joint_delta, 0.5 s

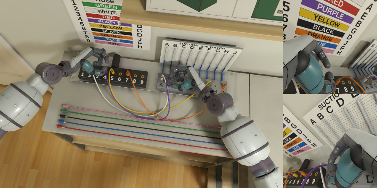R joints 103 42 -70 82 107 -26 42, 936 -52 96, -3 92 -38, 100 1 -5, 0, tips 23 48 134, 28 66 136, 9 55 87. L joints 120 55 -88 81 125 -31 25, 932 224 139, 1 -83 -56, -100 -2 1, 3, tips 24 -41 133, 27 -75 136, 9 -54 93. Torso joints 291. Base. Camera 478 -9 1094, 34 6 -94, 16 -99 -1

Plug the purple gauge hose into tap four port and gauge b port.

R501487484501482524523500t501505497i501495497m500500499 L501500500500500500501500t500500500i500500500m500500499
